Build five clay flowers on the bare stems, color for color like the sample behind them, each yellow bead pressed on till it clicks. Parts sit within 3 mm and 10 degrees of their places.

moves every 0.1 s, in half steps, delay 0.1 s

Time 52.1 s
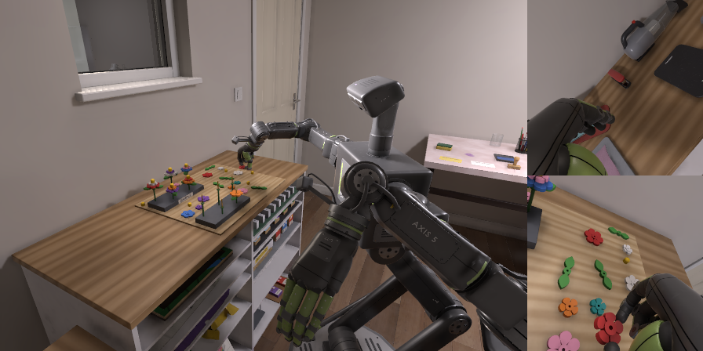C523 R480625570500600501449500586012t517528606i517565608m507545566r490542559l478541553e555589597 L518596347500600500571500570096t515512623i521394624m504394625r487393622l472396602e594587333

R474474396500510500500l501500500
R487484391500508500500t500502499i501495498m500500499r500500499e411466446
R499502392500508500500t500503499i501495498m500501498r500501498l500501498e423458444
R507518402500508500500t500504499i501494498m500501498e435458444
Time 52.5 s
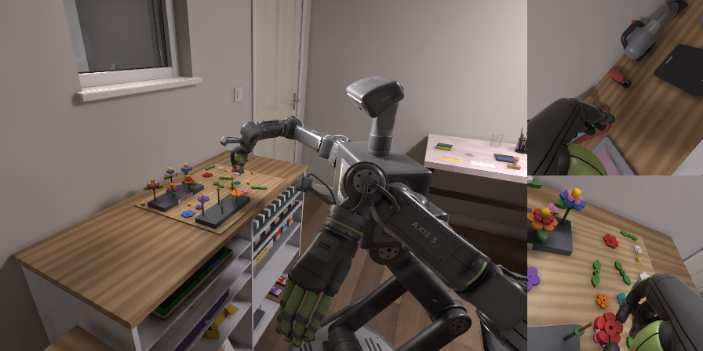C523 R475621545500600501456499590012t517528606i518565608m507544565r490542558l479541553e529580584 L518596347500600500571500570096t515512623i521394624m504394625r487393622l472396602e594587333

R510536428500506500500i501494497m500501498r500501498e453470456
R508546456499504499500l500500499e471480470
R506542481e487488485
R504528496t500503499i500496499m500500499e496494493
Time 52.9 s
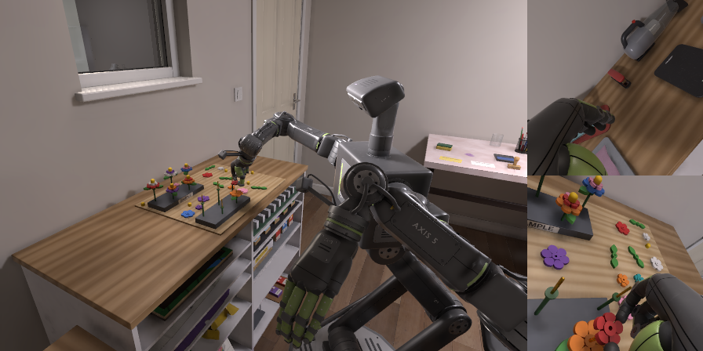C523 R476629533500600502459499591012t517528607i518564607m507545563r490543557l478542551e522576577 L518596346500600500571500570096t515512623i521394624m504394625r487393622l472396602e594587333

R501514501t500501499i500498499m500499500l501500501
Rm500499502r500499501
Rm500499503r500499502l501499502
hold
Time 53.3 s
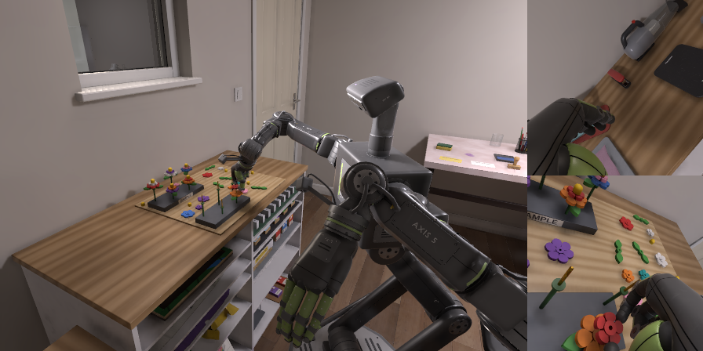C523 R476632533500600501459499591012t517528607i517565607m507544565r490542558l479541553e522575577 L518596346500600500571500570096t515512623i521394624m504394625r487393622l472396602e594587333

hold
hold
R503498503
R504498504
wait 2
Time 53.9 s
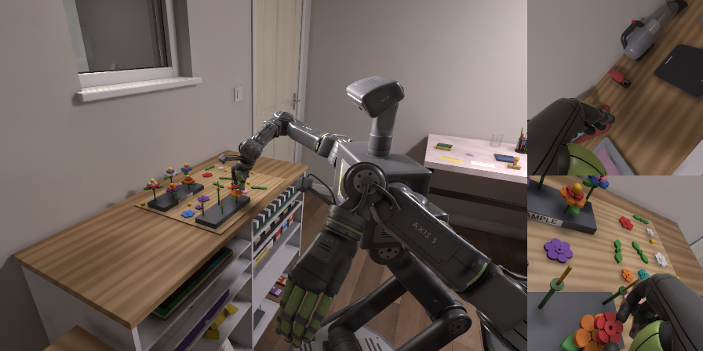C523 R477632534500600501459499591012t517528607i517565607m507544566r490542559l479540553e522575577 L518596346500600500571500570096t515512623i521394624m504394625r487393622l472396602e594587333

R501498501
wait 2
R504500501e501492499
R504504501499500501500e501488496
R501506501e503490500
Re500492497
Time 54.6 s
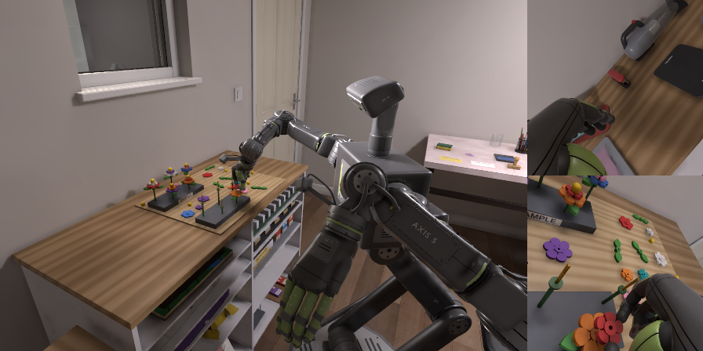C523 R477632534500600501459499591012t517528607i517565607m507544566r490542559l479540553e523574577 L518596346500600500571500570096t515512623i521394624m504394625r487393622l472396602e594587333

R500502503
R501502501
R503502500
hold
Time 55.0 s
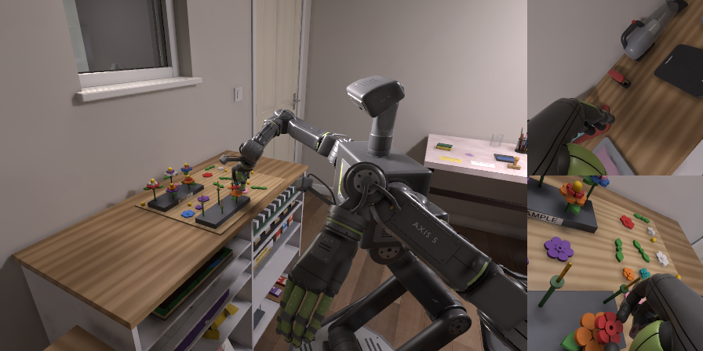C523 R477633534500600500459499591012t517528606i517565607m507544566r490542559l479540553e523573577 L518596346500600500571500570096t515512623i521394624m504394625r487393622l472396602e594587333

R500502503
hold
R500502503
hold
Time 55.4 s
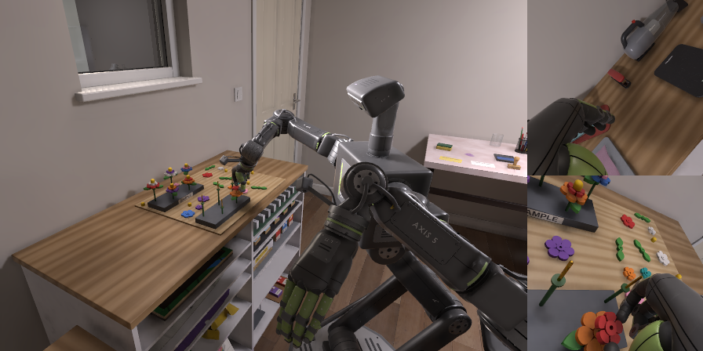C523 R477634533500600500459499591012t517528607i518565607m507544566r490542559l479540553e523573577 L518596346500600500571500570096t515512623i521394624m504394625r487393622l472396602e594587333

hold
hold
R501494501
R501490501e501488496
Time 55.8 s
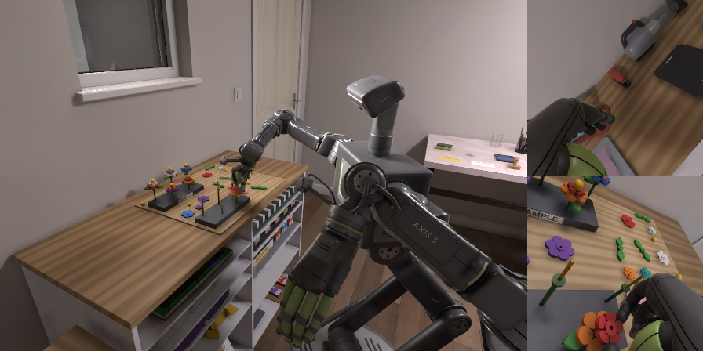C523 R477634533500600500459499591012t517528607i518565607m507544566r490542559l479540553e522573577 L518596346500600500571500570096t515512623i521394624m504394625r487393622l472396602e594587333

R500488500e501480493
R501490501e503480494
R501492501
hold
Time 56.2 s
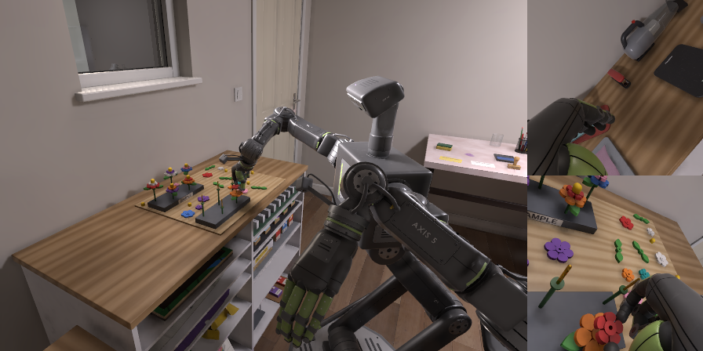C523 R477632533500600501459499591012t517528607i518565607m507544566r490542559l479540553e523570576 L518596346500600500571500570096t515512623i521394624m504394625r487393622l472396602e594587333

hold
hold
R501502501
R501504501501500499500
R503504503
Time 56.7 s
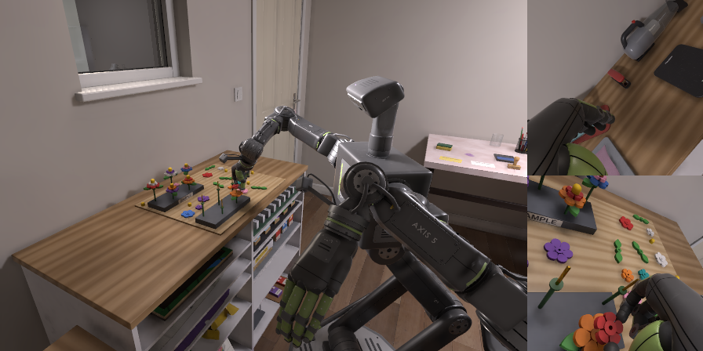C523 R477632533500600501459499591012t517528607i518565607m507544566r490542559l479540553e523570576 L518596346500600500571500570096t515512623i521394624m504394625r487393622l472396602e594587333

R501504501
R500504503
R500504503
R501502501
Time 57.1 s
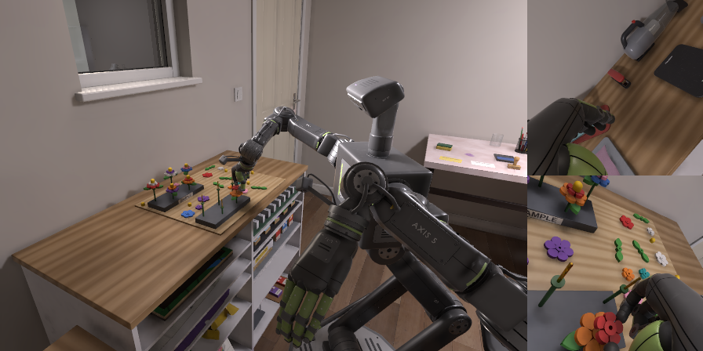C523 R477633533500600501459499591012t517528607i518565607m507544566r490542559l479540553e523570576 L518596346500600500571500570096t515512623i521394624m504394625r487393622l472396602e594587333

R503502500
hold
R500500503
R500500503
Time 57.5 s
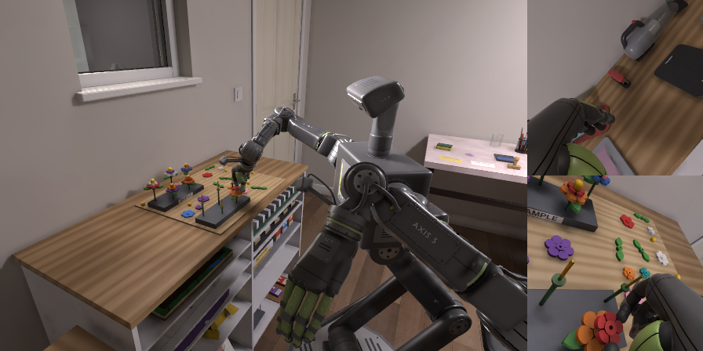C523 R477633533500600501459499591012t517528606i518565607m507544566r490542559l479540553e522571576 L518596346500600500571500570096t515512623i521394624m504394625r487393622l472396602e594587333

hold
hold
R500508503t500502499i501496499m500500501r500500501l500500501
R500514503500500497500m500501500r499500500l500501500
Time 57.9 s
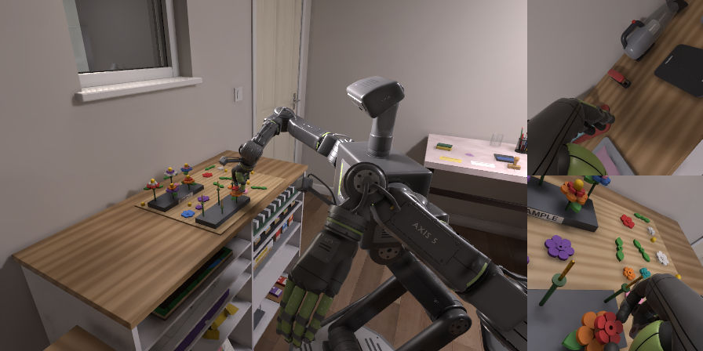C523 R477634533500600501459499591012t517528606i518565607m507544566r490542559l479540553e522571576 L518596346500600500571500570096t515512623i521394624m504394625r487393622l472396602e594587333

R501514501m500500499r500500499l500501499
R501512501501500499500i500497499
R501508501501500499500t500501500i500499500m500499500r501500500l500499500
Rt500499500i500501500m500500501r500500501l500499501
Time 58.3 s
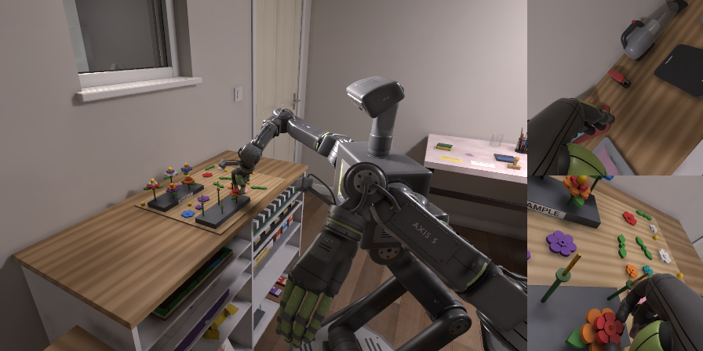C523 R477637533502600502459499591012t517528607i518565607m507544565r490542558l478541553e521572575 L518596346500600500571500570096t515512623i521394624m504394625r487393622l472396602e594587333

Rt500496500i500503500
Rt500495501i500504500
Rt500497500
Rt499499500m500500501r500500501l501500501
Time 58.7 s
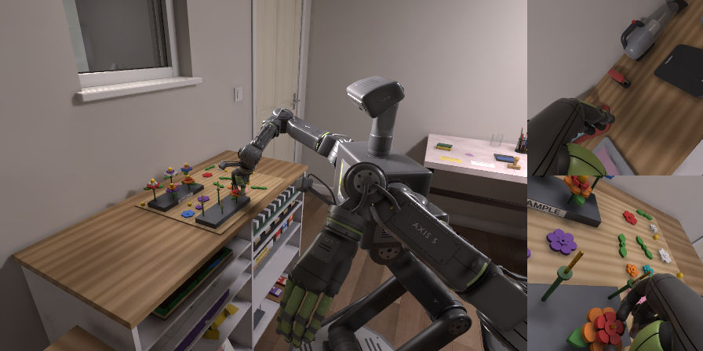C523 R477637533502600502459499591017t517524607i518568607m507544566r490542559l478540553e521572575 L518596346500600500571500570096t515512623i521394624m504394625r487393622l472396602e594587333

Ri499501500
hold
hold
R500490503
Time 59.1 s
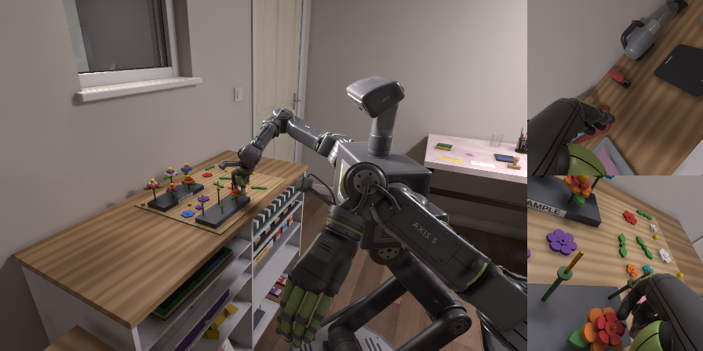C523 R477637533502600502459499591019t517523607i517570607m507544567r490542560l479540554e521572575 L518596346500600500571500570096t515512623i521394624m504394625r487393622l472396602e594587333

R500478503t501502500i500499500m500499507r500498506l500499505
R502460504t501504499i501496499m500499506r500498505
R500446508t501508498i501493498m500500501r500500501l500500501
R494436524500494500500t500501500i500499500m500500502r500500501l500500501
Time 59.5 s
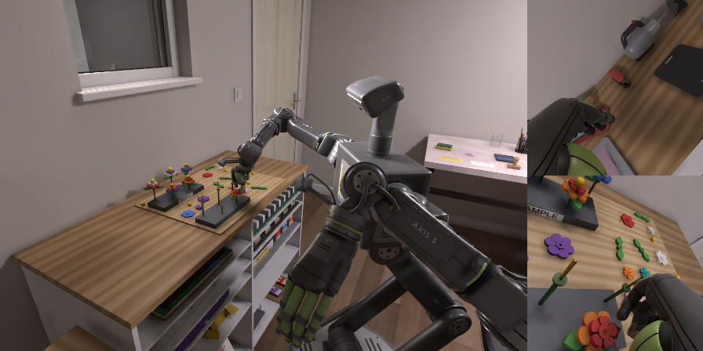C523 R477633534502600502459499591016t517525606i517568607m507543573r490540565l479539558e522571575 L518596346500600500571500570096t515512623i521394624m504394625r487393622l472396602e594587333

R487438546500488500500t500503499i500497499m499500500r500500499l500500499e542484531
R484458573499482501500t500498501i500502502m500500502r500500502l500500501e557500545
R483482594499478501500l501500501
R488504604499474501500
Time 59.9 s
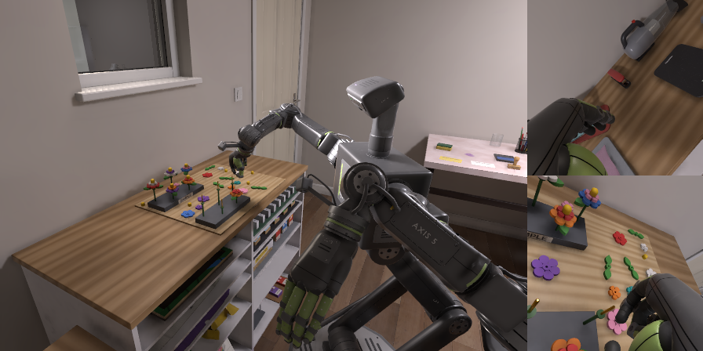C523 R474621543502600502452500588010t517529606i518565607m506543573r490540564l478539558e531568582 L518596346500600500571500570096t515512623i521394624m504394625r487393622l472396602e594587333

R495520602500472503500
R505534597501472501500
R513542594501474501500
R523550590500474503500
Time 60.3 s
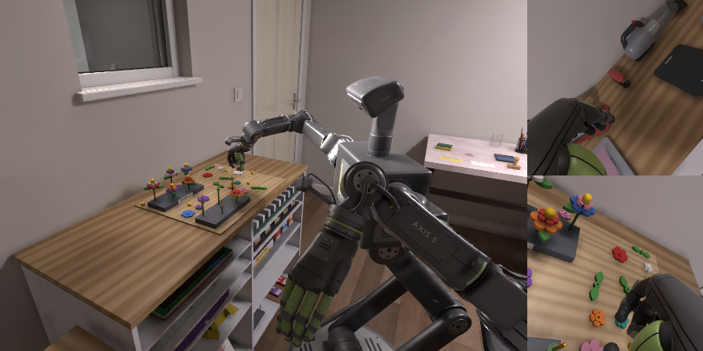C523 R473625564502600501436500577013t517527606i518567608m507543574r490541566l479539559e548579594 L518596347500600500571500570096t515512623i521394624m504394625r487393622l472396602e594587333

R531554584499474501500
R536558575500476500500
R536560567501478501500
R534554551500482503500e571544501
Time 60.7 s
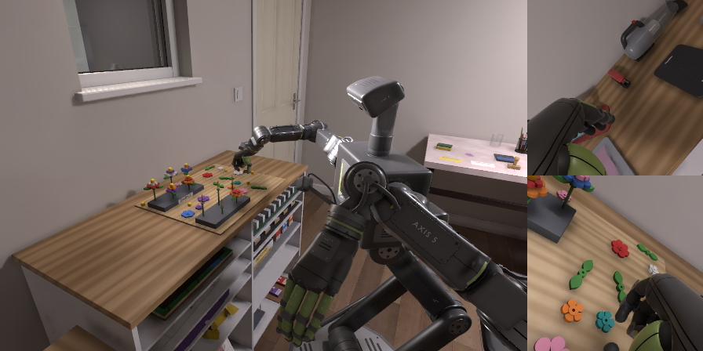C523 R480638584501600501421501562013t517527606i518567608m507543574r490541566l479539559e571595600 L518596347500600500571500570096t515512623i521394624m504394625r487393622l472396602e594587333

R528544537499486501500e552538497
R516532521500492500500
R507522510500496500500
R503510503
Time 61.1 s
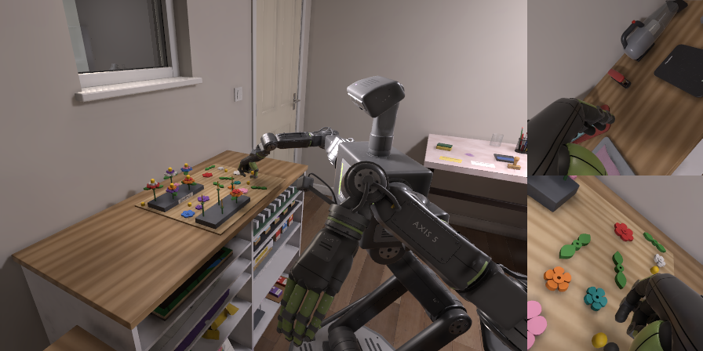C523 R485647591501600501416500554013t517527606i518567608m507543574r490541566l479539559e579600600 L518596347500600500571500570096t515512623i521394624m504394625r487393622l472396602e594587333

hold
hold
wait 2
R497498497
hold
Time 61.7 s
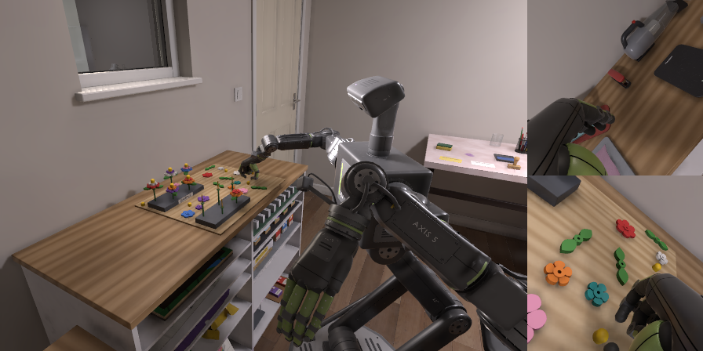C523 R485648592500600500416500554013t517527606i518567608m507543574r490541566l479539559e580600600 L518596347500600500571500570096t515512623i521394624m504394625r487393622l472396602e594587333

hold
R499500499
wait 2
R500506500
R500516500
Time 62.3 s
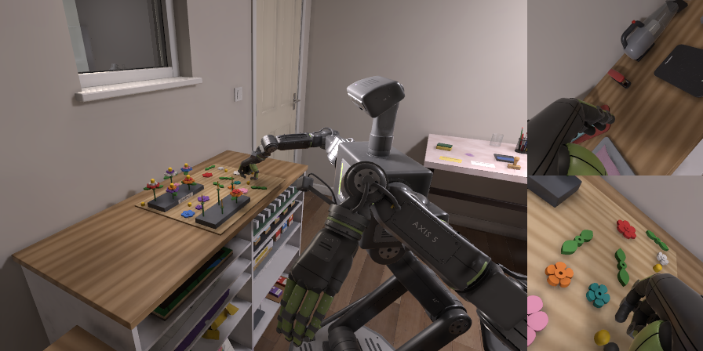C523 R485648591501600500416500554013t517527606i518567608m507543574r490541566l479539559e579600600 L518596347500600500571500570096t515512623i521394624m504394625r487393622l472396602e594587333

R500522500
R500524500
R500520500
R500514500
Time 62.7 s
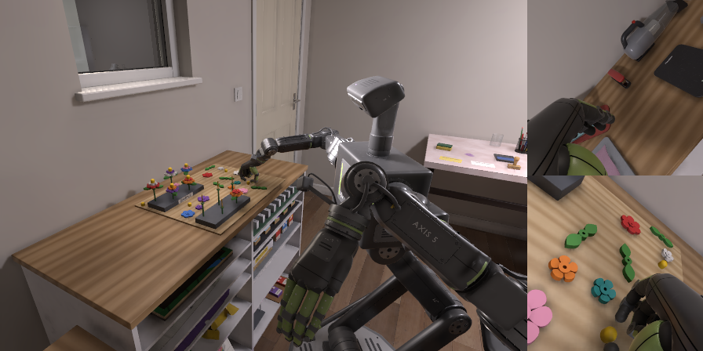C523 R485653591501600500416500554013t517527606i518567608m507543574r490541566l479539559e579599600 L518596347500600500571500570096t515512623i521394624m504394625r487393622l472396602e594587333

R499508499
R499506499
Re499490501
R500502500501500499500i499501500
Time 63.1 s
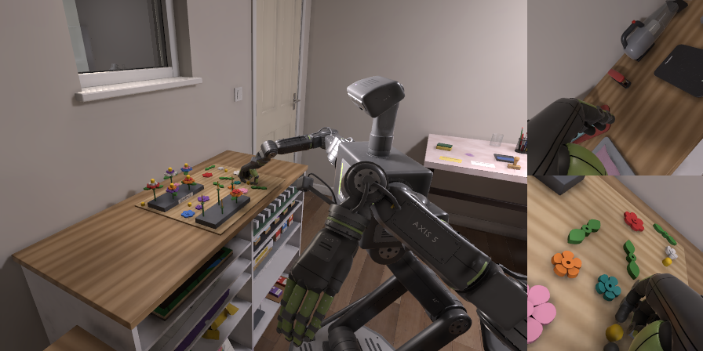C523 R485655591500600500416500554013t517527606i518566608m507543574r490541566l479539559e579599600 L518596347500600500571500570096t515512623i521394624m504394625r487393622l472396602e594587333

hold
Rt500505500i500496500
hold
Ri500496501
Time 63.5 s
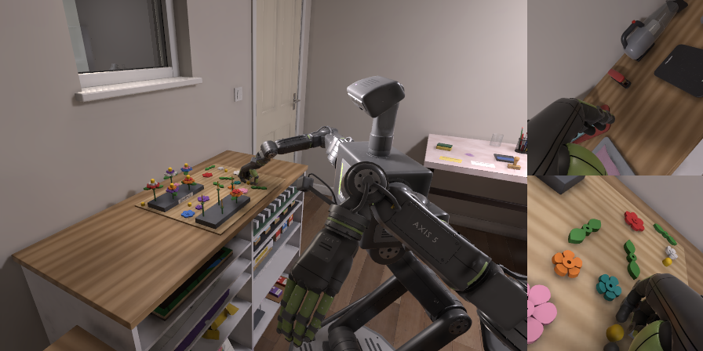C523 R485655591501600501416500554012t517528606i517566607m507543574r490541566l479539559e579598600 L518596347500600500571500570096t515512623i521394624m504394625r487393622l472396602e594587333

Ri500496501
Rt500501500i500496500
Rt500502500i501495500
Rt500499499i500499499
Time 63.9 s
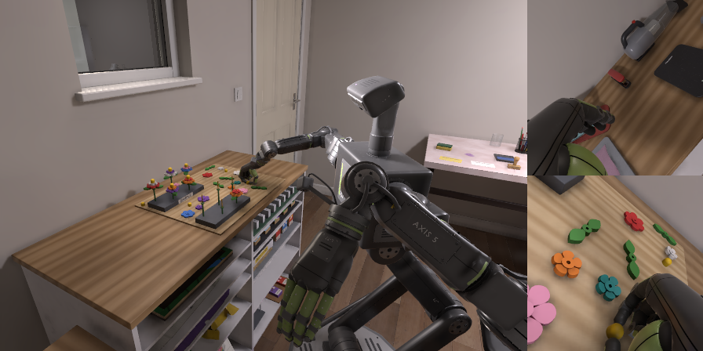C523 R485655591501600501416500554005t517532607i518561608m507543574r490541566l479539559e578598600 L518596347500600500571500570096t515512623i521394624m504394625r487393622l472396602e594587333

Rt500502498i500498499m500500499r500500499l500500499
Rt501504497i501496498m500500497r500500497l500500497
hold
Rt501505499i501495499m500500497r500500497l501500497
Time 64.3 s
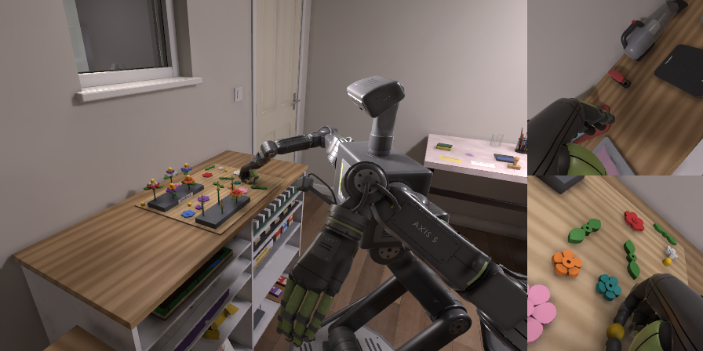C523 R485655591501600501416500554004t517533605i518560607m507543572r490541565l479539558e579598600 L518596347500600500571500570096t515512623i521394624m504394625r487393622l472396602e594587333

Rt500504499m500500497r500500497
Ri500494498m500500497l500500498
Ri501494498m500500497r500500497l500500498
hold
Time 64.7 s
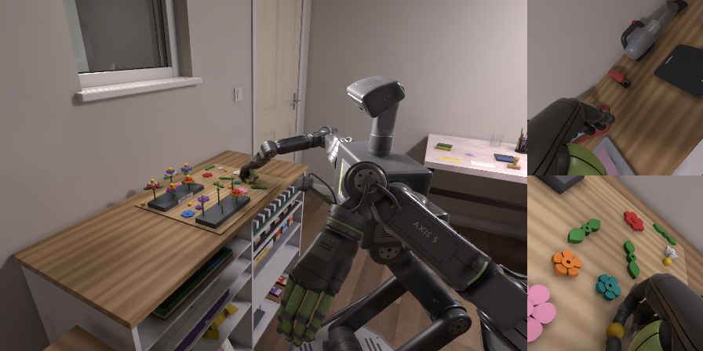C523 R485655591501600501416500554003t518533606i518559607m507543568r491540561l479539555e579598600 L518596347500600500571500570096t515512623i521394624m504394625r487393622l472396602e594587333

R501500499t500505498m500500497r500501497l500501498
R501492499
R500478497
R495458485m500501498r499501498l500501499
